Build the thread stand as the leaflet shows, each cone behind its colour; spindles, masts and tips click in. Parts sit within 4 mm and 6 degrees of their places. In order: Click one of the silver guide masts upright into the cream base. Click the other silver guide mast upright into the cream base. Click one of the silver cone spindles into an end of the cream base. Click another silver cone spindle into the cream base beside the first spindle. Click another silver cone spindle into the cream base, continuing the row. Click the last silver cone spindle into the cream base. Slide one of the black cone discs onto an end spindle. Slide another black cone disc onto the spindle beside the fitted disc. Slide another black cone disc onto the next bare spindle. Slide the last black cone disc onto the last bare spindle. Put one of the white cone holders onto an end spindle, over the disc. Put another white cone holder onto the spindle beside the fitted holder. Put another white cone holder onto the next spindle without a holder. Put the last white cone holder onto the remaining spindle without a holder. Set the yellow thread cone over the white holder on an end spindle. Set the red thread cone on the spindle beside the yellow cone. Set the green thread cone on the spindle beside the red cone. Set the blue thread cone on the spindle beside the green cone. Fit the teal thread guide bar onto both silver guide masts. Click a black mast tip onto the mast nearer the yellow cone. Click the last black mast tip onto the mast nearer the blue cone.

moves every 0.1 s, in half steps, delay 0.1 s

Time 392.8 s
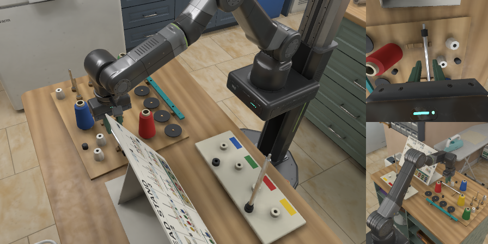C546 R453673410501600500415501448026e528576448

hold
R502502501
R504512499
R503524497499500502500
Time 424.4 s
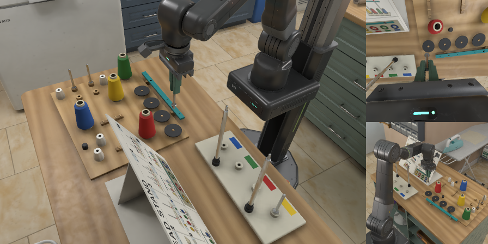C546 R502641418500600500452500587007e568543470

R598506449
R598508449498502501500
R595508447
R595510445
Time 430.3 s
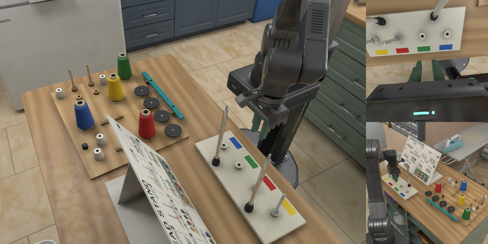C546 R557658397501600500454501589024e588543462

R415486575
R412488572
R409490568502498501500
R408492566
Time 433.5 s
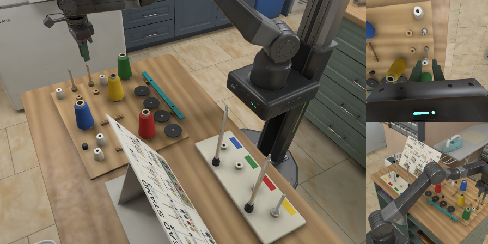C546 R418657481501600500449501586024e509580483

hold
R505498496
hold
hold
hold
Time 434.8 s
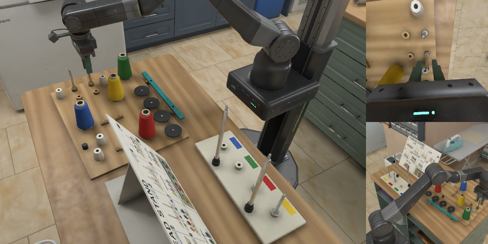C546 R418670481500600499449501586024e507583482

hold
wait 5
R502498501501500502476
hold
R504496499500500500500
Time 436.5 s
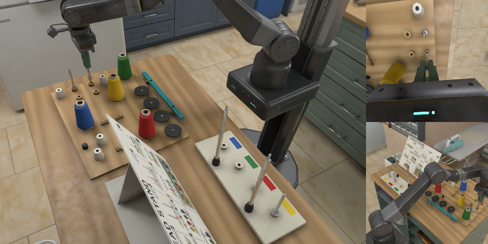C546 R419664480500600499449500586007e508581482

R547412475
R567418463500502500500
R579432456
R588446451
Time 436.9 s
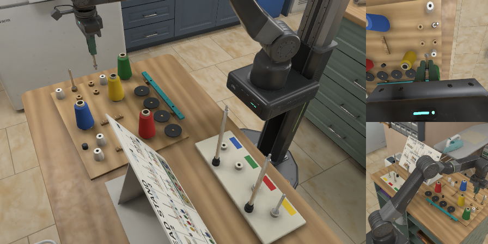C546 R430646474499600499449500586007e519569481

R594458448
R595468447
R595474447500502500500
R597480445
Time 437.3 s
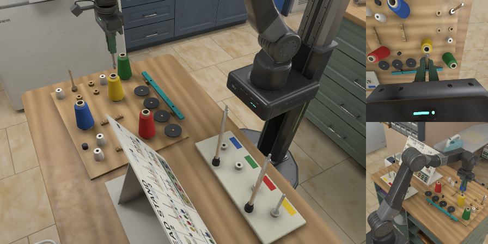C546 R450637463499600499450500586007e536555479

R599484444
R596488443499502498500
R596492443
R596496443
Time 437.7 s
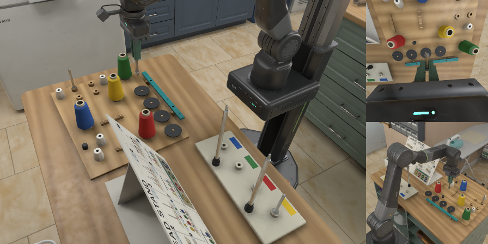C546 R471635450499600500451500587007e553546478

R596500443
R596502443500502500500
R596504443
R596508443
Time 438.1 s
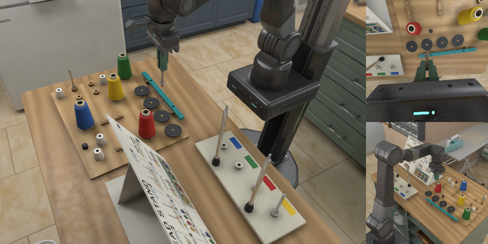C546 R492635437499600500452499588007e566542478

R596510441
R593512439498502499500
R591514440
R591518440500502500500
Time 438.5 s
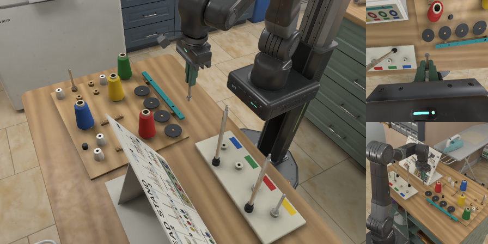C546 R513638423499600500453500588007e576540478

R591522438
R588524437
R587528437498502499500
R582534434
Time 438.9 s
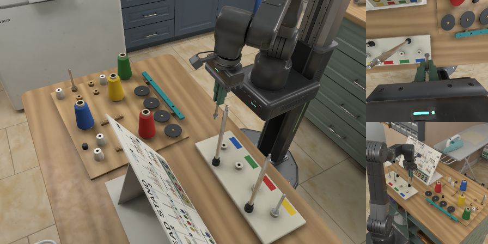C546 R532643409498600500453499588007e582539474

R577540433
R566550430
R551560428
R527560441500502500500
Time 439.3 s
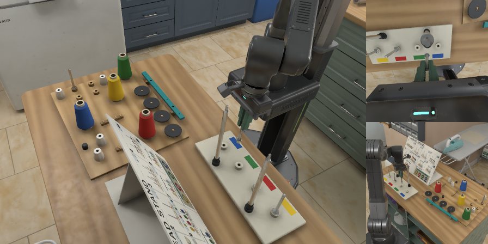C546 R548653394499600500454500589007e584542464

R501548465
R489528482
R493510496
hold
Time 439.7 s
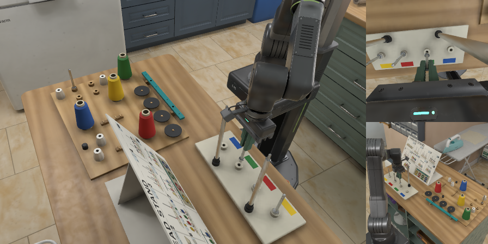C546 R549662386499600500455499589007e583547452

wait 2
R499500502
R497500505
hold
R499498504
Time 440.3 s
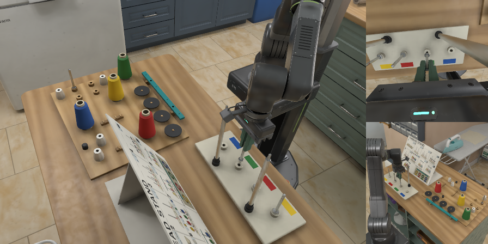C546 R549662386499600500455499589007e583547452

hold
R499498502
hold
R501506502499500498500
R501516502499500496500
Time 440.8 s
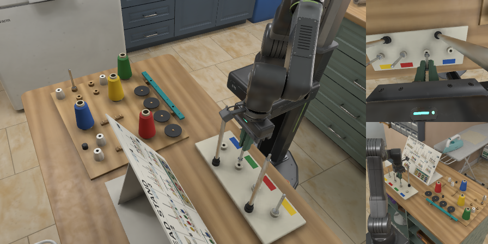C546 R549663386499600500455500589007e583547452

R498520501
R499516502
R501516502
R501518502
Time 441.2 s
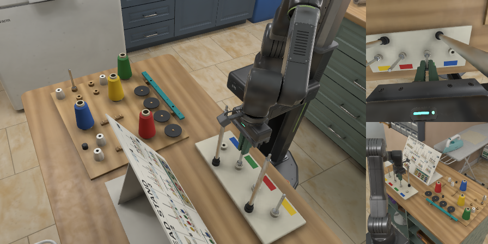C546 R549667386500600500455501589007e582549450

R501518502
R501518502
R501526502
R499532502
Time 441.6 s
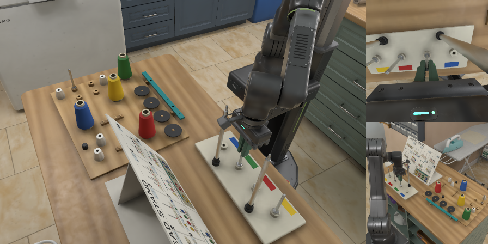C546 R549669386500600499455501589007e581550448

R499528502
hold
hold
R501510502
R501502504
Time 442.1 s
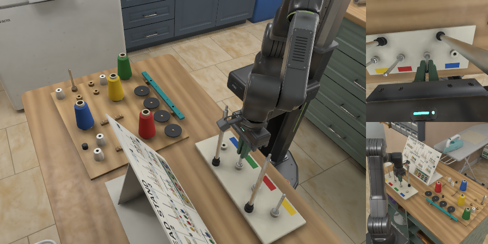C546 R549670386500600499455501589007e581550447

R501496504
R501494502
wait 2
R499496502499500498517
R499498502
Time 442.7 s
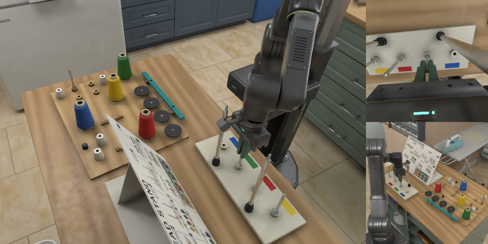C546 R549670386500600500455500589007e581550448

hold
hold
R501498504
R503496503
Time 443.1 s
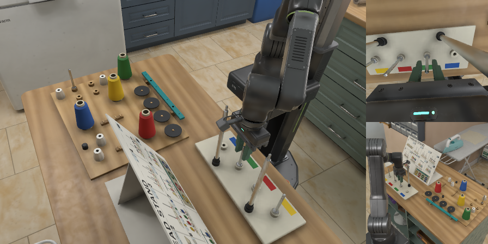C546 R548670386500600499455501589024e581550448

R505486505
R511474511
R532466535
R547466560
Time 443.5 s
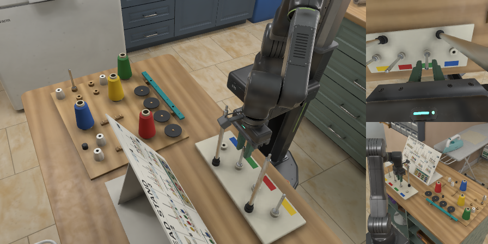C546 R550667387501600499455501589024e582549450

R524464581499498502500
R484464593499498502500
R447470589499498502500
R426478578
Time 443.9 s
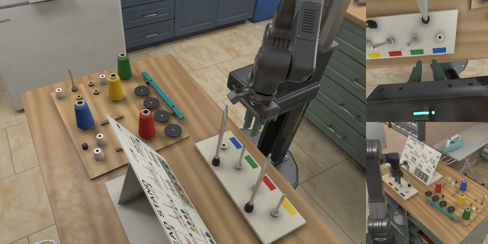C546 R554660403499600498454501589024e586541467

R413484569501500502500
R406486565499498504500
R402488560
R401488556
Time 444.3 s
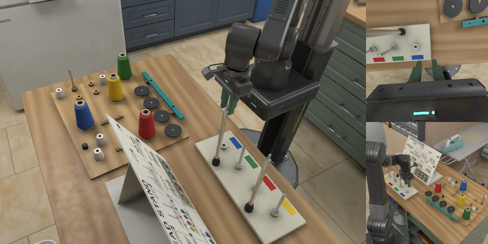C546 R536656419498600497453502588024e583539476

R398490553501500504500
R396492551499498504500
R395494549
R395494547499498504500
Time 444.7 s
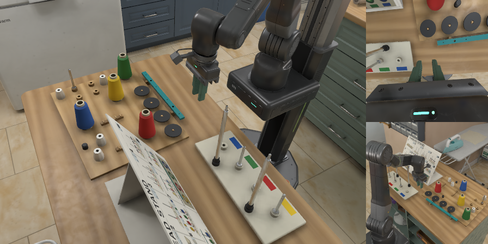C546 R514654431496600496452502588024e576540478

R394496545
R394496545
R394496543499500504500
R393498541
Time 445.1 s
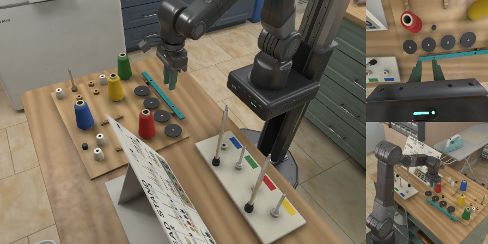C546 R491652441495600495451502587024e564543477

R395498541499498504500
R395498541
R397498540
R397500540499500502500
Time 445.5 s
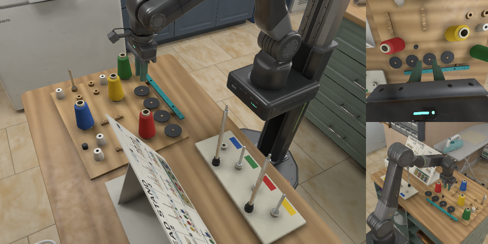C546 R468652450493600494450501587024e550548476

R396500538499498504500
R396500538499498504500
R396500537
R396502537499500502500
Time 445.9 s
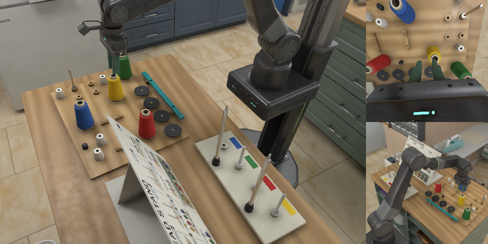C546 R444652459491599493449501586024e534557477

R397504534499500504500
R397504534499500504500
R397508534499498504500
R403512531
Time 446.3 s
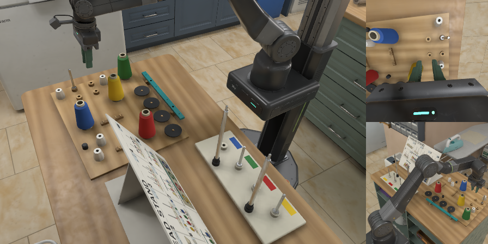C546 R421653467490599493449501586024e517572479

R427514522499500502500
R456512514
R481506507
R496500501
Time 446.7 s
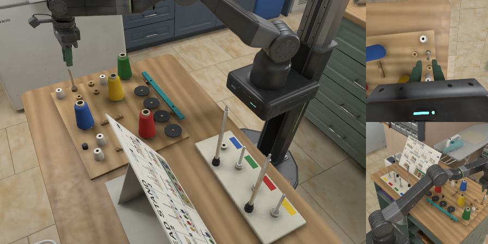C546 R404657472489599492449502586024e504588480

hold
hold
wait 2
R503496497
R505496496
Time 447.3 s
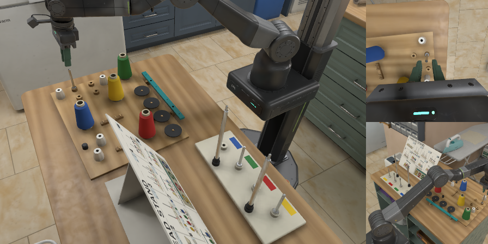C546 R403657472488599492449501586024e503590480

hold
hold
hold
R503512497501500502500
R503526497
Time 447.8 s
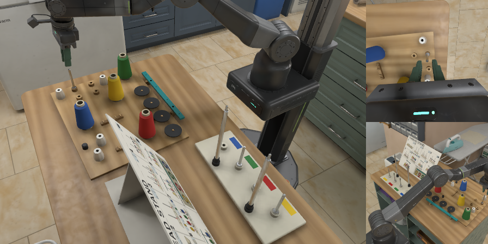C546 R404657472488599492449501586024e503589480

R504544499
R502554499
R502548499
R504532499
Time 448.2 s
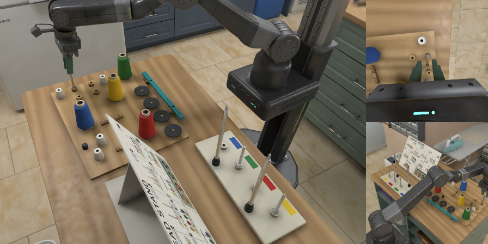C546 R404666472488599492449501586024e502591480

R504516501
hold
hold
R504498499
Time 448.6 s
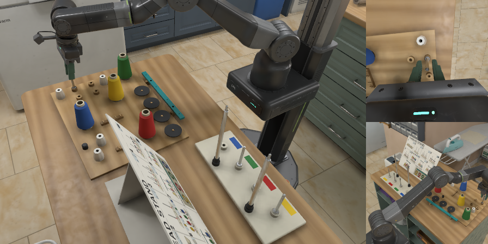C546 R404671472487599492449501586024e502592480

R504498499501498502476
hold
R502498499500500500500
R502498499
hold
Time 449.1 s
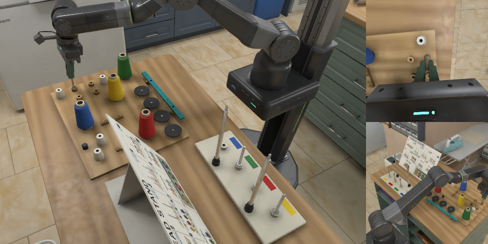C546 R404671472487599492448500585007e502591480

hold
R504496499
R504482499
R504464499
R513442494
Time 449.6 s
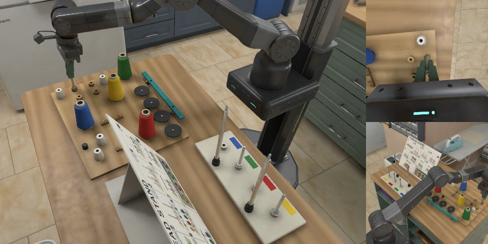C546 R404670472487599492448500585007e502591480

R525428487
R551426476
R575436465500502500500
R590448457
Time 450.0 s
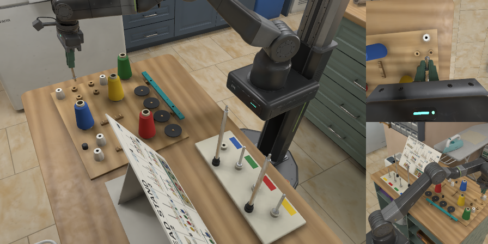C546 R409656469487599492448500585007e509581479

R597464453
R601476452500502500500
R601482452
R601488452
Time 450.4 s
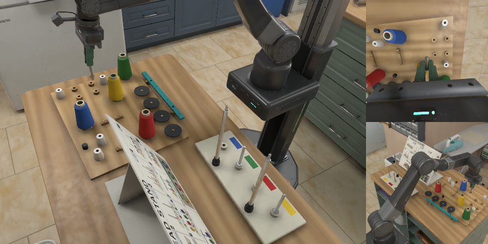C546 R430648459486599492450500586007e526563476

R601492452
R602496449499502498500
R602498449
R603500451
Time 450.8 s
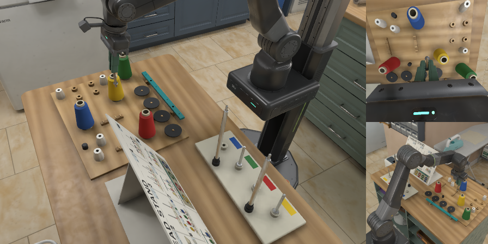C546 R452646448486599492450500587007e543552474

R601502454500502500500
R601506452
R601508452
R601510452
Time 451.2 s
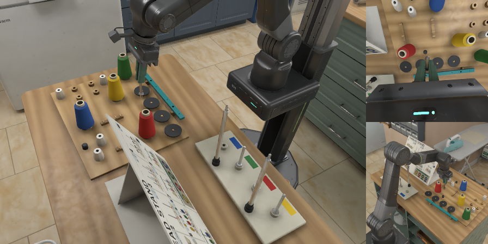C546 R474647437486599493452500587007e557546474

R601510452500502500500
R599512452
R600514454
R600516454498502499500
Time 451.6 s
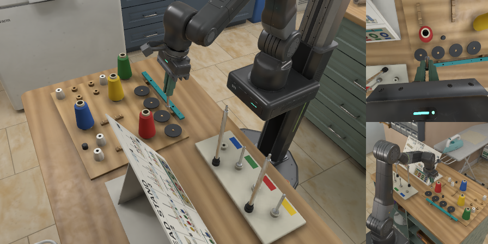C546 R496650426486599493452499588007e569542473

R599518452
R599520452
R600522454
R598526455500502500500
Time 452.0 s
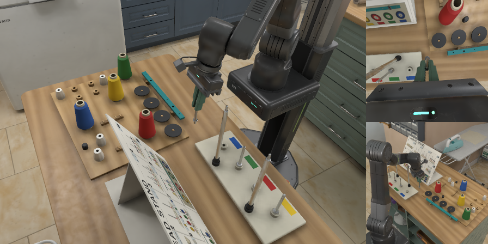C546 R518654415486599493453500588007e578541472

R590530457
R566530470
R538524481
R517514493
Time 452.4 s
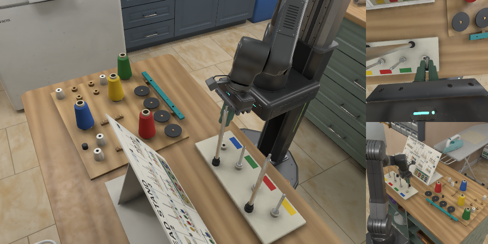C546 R537661406485599493454499589007e583541467

hold
hold
hold
hold
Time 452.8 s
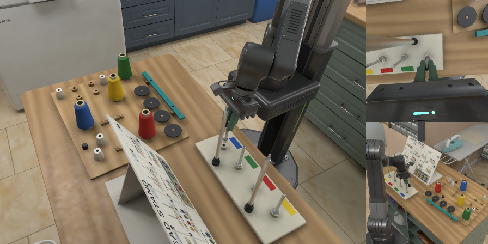C546 R539663405486599493454500589007e583542466

hold
R499500502
R497500503
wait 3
R501508504499502498500
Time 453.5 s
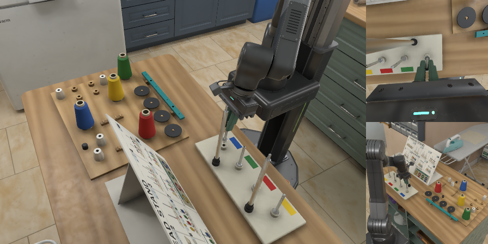C546 R539663405486599493454500589007e583542466

R501518504499502496500
R501520502
R501518502
R501516502
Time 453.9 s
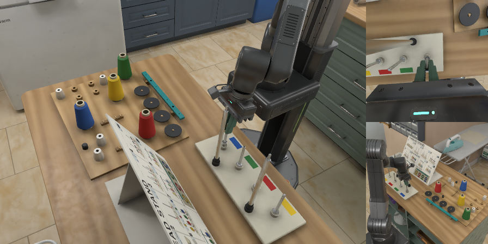C546 R539666405487599493455501589007e582543464

R501516502
R501518502
R501520502
R501526502
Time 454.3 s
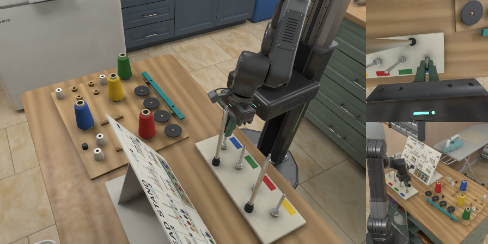C546 R539669405487599493455500589007e581544461

R501532502
hold
R501528504
hold
hold
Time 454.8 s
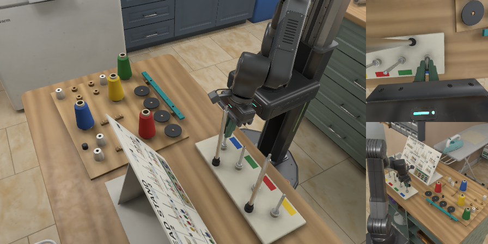C546 R539670405486599492455501589007e581544460

R501514502
R501504502
R501498504
R501496504
R501494502
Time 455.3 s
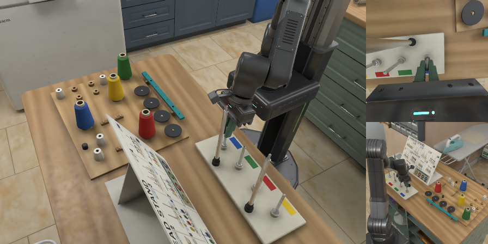C546 R539670405486599492455501589007e581544461

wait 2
R501496502499500498540
R501498502499500498540
R501498502499500498540
R501498504499500498540
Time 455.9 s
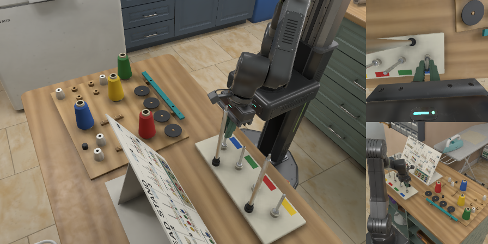C546 R539670405487599492455501589021e581544461

R501500504500500500537
R501496502
R501484502
R497468503500498500500
